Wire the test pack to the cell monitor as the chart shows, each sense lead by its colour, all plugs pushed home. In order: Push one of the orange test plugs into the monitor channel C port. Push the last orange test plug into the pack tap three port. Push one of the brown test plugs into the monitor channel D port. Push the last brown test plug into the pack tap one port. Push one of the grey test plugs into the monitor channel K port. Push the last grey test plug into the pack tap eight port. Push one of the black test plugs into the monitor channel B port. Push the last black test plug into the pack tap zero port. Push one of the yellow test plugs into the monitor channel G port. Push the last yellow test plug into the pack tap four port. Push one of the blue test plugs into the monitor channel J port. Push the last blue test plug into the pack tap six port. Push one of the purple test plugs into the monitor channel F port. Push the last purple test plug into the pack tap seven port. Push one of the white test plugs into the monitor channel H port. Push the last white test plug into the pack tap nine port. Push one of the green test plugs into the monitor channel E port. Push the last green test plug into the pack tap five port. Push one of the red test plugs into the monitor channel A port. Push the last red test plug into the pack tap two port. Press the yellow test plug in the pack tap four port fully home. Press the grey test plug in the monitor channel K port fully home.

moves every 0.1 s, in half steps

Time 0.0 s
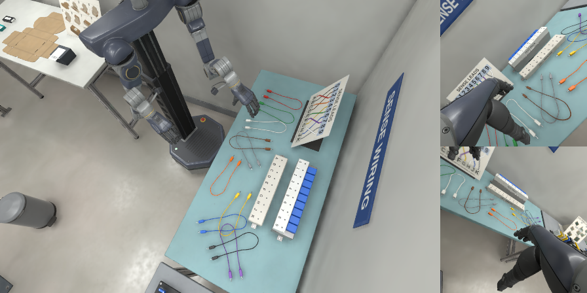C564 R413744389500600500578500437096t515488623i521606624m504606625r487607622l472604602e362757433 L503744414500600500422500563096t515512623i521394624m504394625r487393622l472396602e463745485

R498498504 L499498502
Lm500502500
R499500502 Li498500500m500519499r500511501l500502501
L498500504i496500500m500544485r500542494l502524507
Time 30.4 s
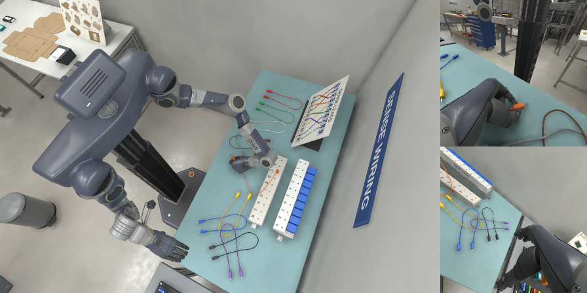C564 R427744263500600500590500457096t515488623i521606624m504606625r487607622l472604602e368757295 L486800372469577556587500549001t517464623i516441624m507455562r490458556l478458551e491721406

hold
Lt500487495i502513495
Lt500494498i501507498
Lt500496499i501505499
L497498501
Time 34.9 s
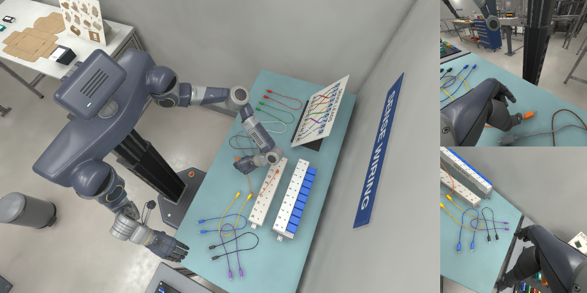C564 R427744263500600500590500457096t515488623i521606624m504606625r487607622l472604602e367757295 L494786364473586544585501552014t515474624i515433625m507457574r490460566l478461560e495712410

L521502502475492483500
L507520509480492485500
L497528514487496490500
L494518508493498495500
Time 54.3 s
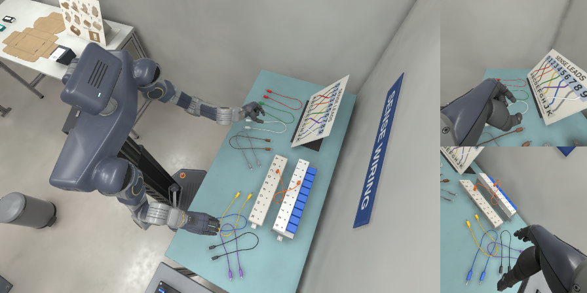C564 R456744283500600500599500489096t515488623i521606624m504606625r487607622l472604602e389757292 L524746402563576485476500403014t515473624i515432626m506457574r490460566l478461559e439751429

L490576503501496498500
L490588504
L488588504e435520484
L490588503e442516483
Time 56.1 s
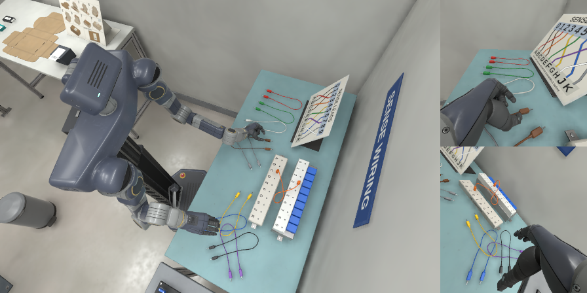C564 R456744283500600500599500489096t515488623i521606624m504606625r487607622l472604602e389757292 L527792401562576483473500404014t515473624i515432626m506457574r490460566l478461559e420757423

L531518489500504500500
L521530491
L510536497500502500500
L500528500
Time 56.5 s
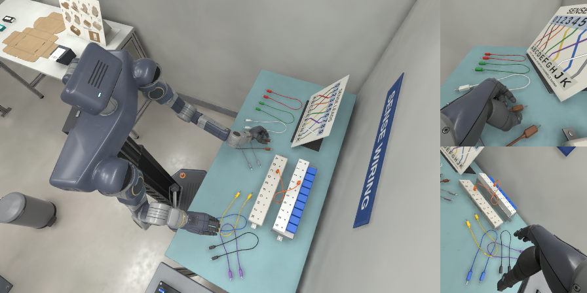C564 R456744283500600500599500489096t515488623i521606624m504606625r487607622l472604602e389757292 L532798399562576482471500404014t515473624i515432626m506457574r490460566l478461559e426756425

L497516501
L497508501
hold
hold
Lt499497500i500506499
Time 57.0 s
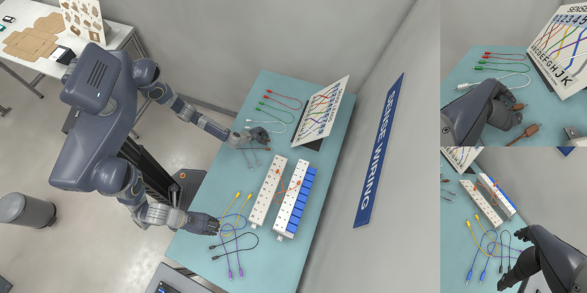C564 R456744283500600500599500489096t515488623i521606624m504606625r487607622l472604602e389757292 L532799399562576482471500404014t516473624i515432626m506456574r490460566l478461559e427756425

Lt499496500
Lt499496500i500506500
Lt499496500i500504500
Lt499496500i501504500
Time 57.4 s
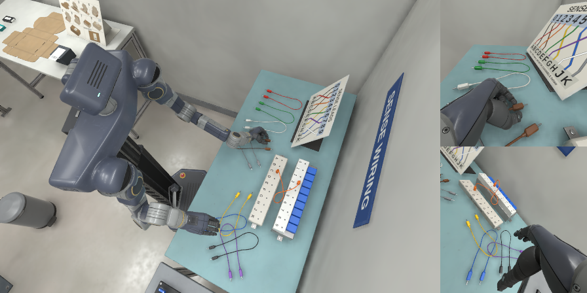C564 R456744283500600500599500489096t515488623i521606624m504606625r487607622l472604602e389757292 L532799399562576482471500404008t516470624i515438626m506456574r490460566l478461559e427756425

Lt499496500i501506500
Lt499495500
Lt498495500i500505500
Lt499492497i501508497m500500499r500500499
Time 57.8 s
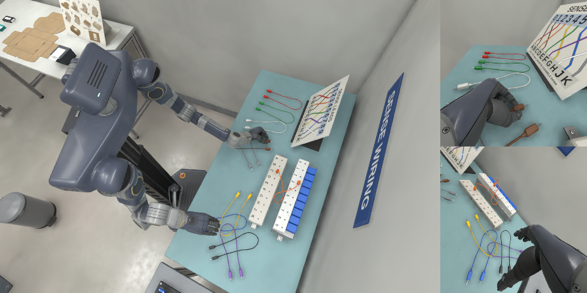C564 R456744283500600500599500489096t515488623i521606624m504606625r487607622l472604602e389757292 L532799399562576481471500404003t517467625i516442626m506456574r490460566l478461559e427756425

Lt500484494i503516493m500500497r500500497l501499498
Lt501477490i504522489
L497502501i504521490m500500497r500500497l501499497
Lm500500497r500500497
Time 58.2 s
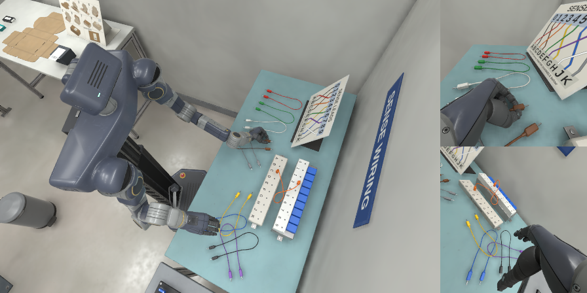C564 R456744283500600500599500489096t515488623i521606624m504606625r487607622l472604602e389757292 L532800399562576481471500404001t517466624i517444625m506456572r490460564l479460557e427756425

Lm500500497r500500497l500500498
Lt501478492m500500497r500500497l500500498
L497498503
L497478503500502500500m500500497r500499497l500499498
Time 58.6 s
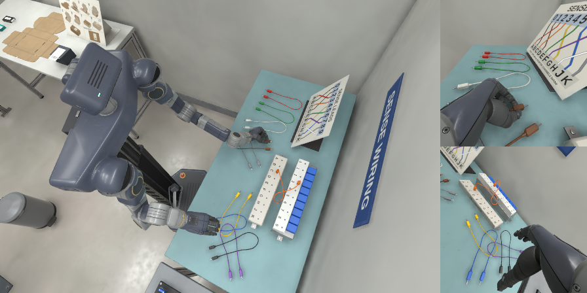C564 R456744283500600500599500489096t515488623i521606624m504606625r487607622l472604602e389757292 L532800399562576481471500404001t517466624i516444625m506456568r490460560l479460554e426756425

L496450500502504501500t500481493i503518492m500500497l500499498e495500507
L492422499507514499500t500488496i502512496m500500497r500499498l500499498e482502508
L486404498510524496500t501489497i502510497m500500497r500499498l500499498e465506501
L477398497513528495500i502511496m500499498e455508493
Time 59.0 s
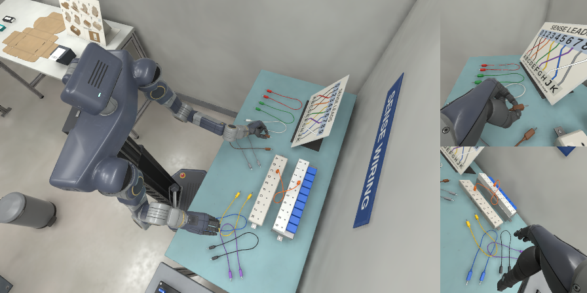C564 R456744283500600500599500489096t515488623i521606624m504606625r487607622l472604602e389757292 L530784399561577479462505408002t516466624i516443626m506456564r490459557l478459552e422756425

L472400495513528495500t501487496i502514495r500499499e456508486
L471400492514530493500t502484495i503516494r500498499e460508481
L471400492516530493500t502482494i504518493
L469402492516530493500t502480492i504520491
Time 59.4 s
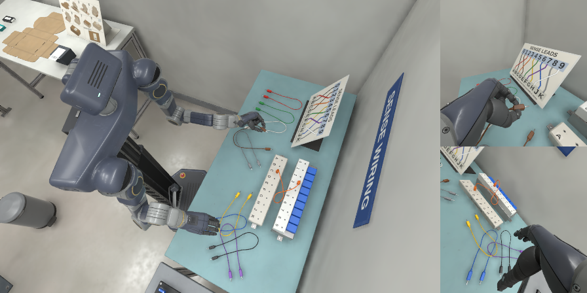C564 R456744283500600500599500489096t515488623i521606624m504606625r487607622l472604602e389757291 L523759397558577473441518421001t516465624i520443626m506455563r490457556l478458551e413758422

L468402493516528493500t502483494i501518492
L468402493518528494500t503481493i501520491
L468400493518528494500t503482494i503517493
L468400493517528496500t502485495i499515494e556482560
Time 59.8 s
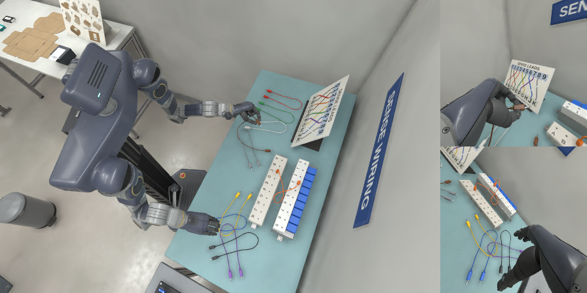C564 R456744283500600500599500489096t515488623i521606624m504606625r487607622l472604602e389757291 L516738395556578471427529438001t515466624i518444626m506455563r490457556l478458551e415758424

L469402492518528499500t503487496i498513495e583468577
L469402492518528503500t503484495i502515494e609450582
L471400492519528506500t503482494i503518493e628430574
L471400490519530508500t503480493i504520492e629414559
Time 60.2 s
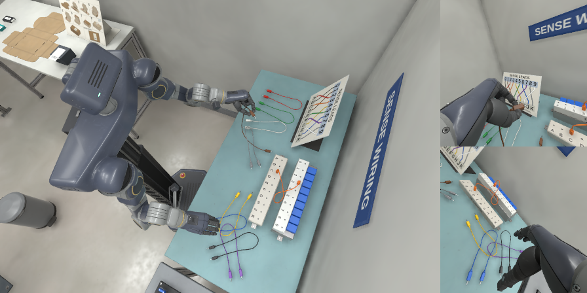C564 R456744283500600500599500489096t515488623i521606624m504606625r487607622l472604602e389757291 L510717394548583471415535460002t517466624i516443626m506455563r490457556l478458551e437747441

L470400490519532508500t503478491i504522490e621402543
L468398489518532503500e603400529
L466398488516532498500i499523489e582400523
L464404487516532493500t504479492e558394537
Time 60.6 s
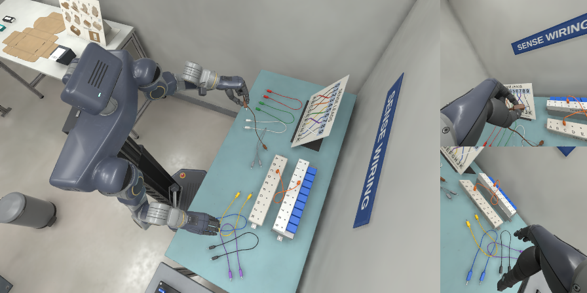C564 R456744283500600500599500489096t515488623i521606624m504606625r487607622l472604602e389757292 L503695391541587472409539487001t516465624i518444626m506455563r490457556l478458551e460726448

L463412485516532492500e536384554
L460426477517530490500e520386551
L455440467517530490500i503522490e510392539
L450462454520530493500e508400527
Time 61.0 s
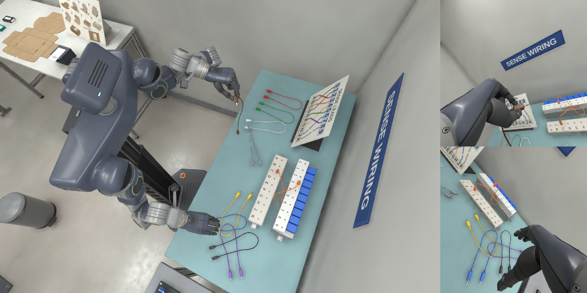C564 R456744283500600500599500489096t515488623i521606624m504606625r487607622l472604602e389757292 L494680386542588476412546513001t518466624i516444625m506455563r490457556l478458551e466701458

L449480445520526498500e511402509
L466492462513516501500e507440503
L486498486
Lt501481493i504518492
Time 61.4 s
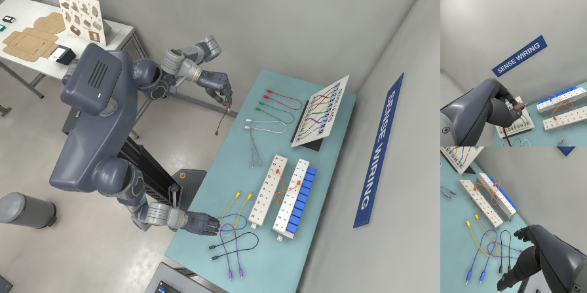C564 R456744283500600500599500489096t515488623i521606624m504606625r487607622l472604602e389757291 L488679379540589479414544526001t519466624i516444625m506455563r490457556l478458551e467687459

Lt500488496i502512495
Lt499491497i500510496
Lt500491497
hold
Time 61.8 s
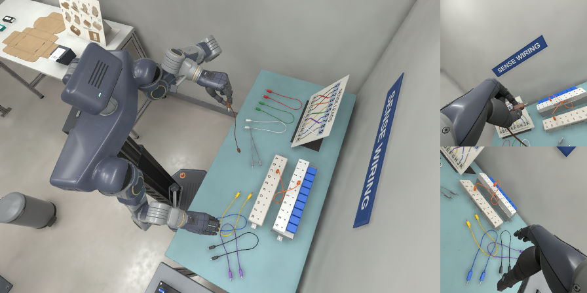C564 R456744283500600500599500489096t515488623i521606624m504606625r487607622l472604602e389757291 L488679380539589478414544525002t518466624i516443625m506455563r490457556l478458551e467687459

hold
hold
hold
hold
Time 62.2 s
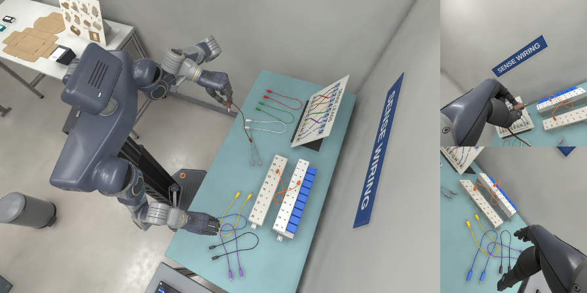C564 R456744283500600500599500489096t515488623i521606624m504606625r487607622l472604602e389757291 L488679380539589478414544525002t518466624i516443625m506455563r490457556l478458551e467687459

hold
hold
hold
hold
